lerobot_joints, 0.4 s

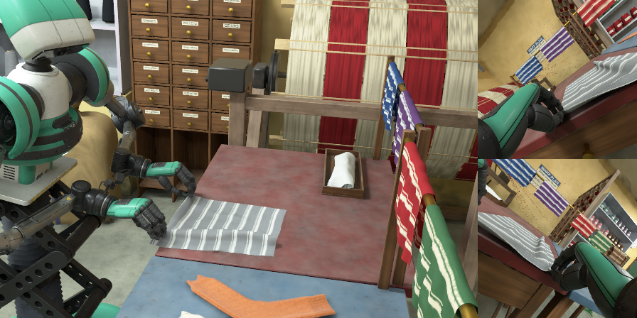R joints 13 46 -63 136 -53 -76 82, 408 -99 819, 64 -3 -76, 76 -4 64, 0, tips 14 43 122, 21 56 125, 4 56 125, -13 52 122, -28 54 109. L joints 24 52 -69 136 -46 -79 87, 423 117 824, 64 4 -77, -77 -3 -64, 0, tips 15 -42 122, 21 -56 125, 4 -56 124, -12 -52 122, -28 -54 109. Torso joints 210. Base. Camera 796 -1200 1513, -15 91 -39, 98 18 3
{"right_j1.pos": 13.4, "right_j2.pos": 45.8, "right_j3.pos": -62.7, "right_j4.pos": 135.6, "right_j5.pos": -52.6, "right_j6.pos": -75.8, "right_j7.pos": 82.3, "right_grip.pos": 0, "right_thumb_x.pos": 14.3, "right_thumb_y.pos": 43.0, "right_thumb_z.pos": 122.1, "right_index_x.pos": 21.4, "right_index_y.pos": 55.6, "right_index_z.pos": 124.6, "right_middle_x.pos": 4.3, "right_middle_y.pos": 55.9, "right_middle_z.pos": 124.6, "right_ring_x.pos": -12.6, "right_ring_y.pos": 52.3, "right_ring_z.pos": 121.7, "right_little_x.pos": -27.6, "right_little_y.pos": 54.1, "right_little_z.pos": 109.3, "left_j1.pos": 24.3, "left_j2.pos": 51.9, "left_j3.pos": -69.1, "left_j4.pos": 136.2, "left_j5.pos": -45.7, "left_j6.pos": -78.6, "left_j7.pos": 86.7, "left_grip.pos": 0, "left_thumb_x.pos": 15.3, "left_thumb_y.pos": -42.2, "left_thumb_z.pos": 122.1, "left_index_x.pos": 21.0, "left_index_y.pos": -56.4, "left_index_z.pos": 124.9, "left_middle_x.pos": 3.7, "left_middle_y.pos": -56.5, "left_middle_z.pos": 124.5, "left_ring_x.pos": -12.2, "left_ring_y.pos": -52.3, "left_ring_z.pos": 121.7, "left_little_x.pos": -27.5, "left_little_y.pos": -54.4, "left_little_z.pos": 108.9, "t1.pos": 209.8, "forward.pos": 0.0, "left.pos": 0.0, "turn_left.pos": 0.0}

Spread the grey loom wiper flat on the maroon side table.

{"right_j1.pos": 12.2, "right_j2.pos": 46.0, "right_j3.pos": -63.6, "right_j4.pos": 135.6, "right_j5.pos": -54.5, "right_j6.pos": -76.3, "right_j7.pos": 82.7, "right_grip.pos": 0, "right_thumb_x.pos": 16.3, "right_thumb_y.pos": 48.3, "right_thumb_z.pos": 120.2, "right_index_x.pos": 20.9, "right_index_y.pos": 51.3, "right_index_z.pos": 123.1, "right_middle_x.pos": 4.6, "right_middle_y.pos": 54.4, "right_middle_z.pos": 123.5, "right_ring_x.pos": -12.6, "right_ring_y.pos": 52.7, "right_ring_z.pos": 121.7, "right_little_x.pos": -27.5, "right_little_y.pos": 54.5, "right_little_z.pos": 109.4, "left_j1.pos": 23.1, "left_j2.pos": 52.2, "left_j3.pos": -69.8, "left_j4.pos": 136.5, "left_j5.pos": -47.5, "left_j6.pos": -79.1, "left_j7.pos": 87.3, "left_grip.pos": 0, "left_thumb_x.pos": 16.4, "left_thumb_y.pos": -46.6, "left_thumb_z.pos": 120.9, "left_index_x.pos": 20.3, "left_index_y.pos": -52.1, "left_index_z.pos": 123.6, "left_middle_x.pos": 3.8, "left_middle_y.pos": -55.9, "left_middle_z.pos": 123.9, "left_ring_x.pos": -12.2, "left_ring_y.pos": -52.2, "left_ring_z.pos": 121.7, "left_little_x.pos": -27.1, "left_little_y.pos": -55.0, "left_little_z.pos": 108.9, "t1.pos": 209.8, "forward.pos": 0.0, "left.pos": -0.1, "turn_left.pos": 0.0}
